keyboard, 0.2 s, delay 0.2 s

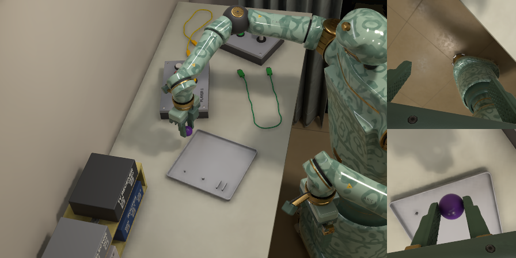R -128 1328 1165, -1 100 -1, 56 1 83, 33. L 206 1158 689, 0 100 0, -26 0 97, 110. Base. Camera 1426, -6 75 66, 100 8 0

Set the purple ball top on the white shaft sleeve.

R> a4 r14 w43 q5 x10
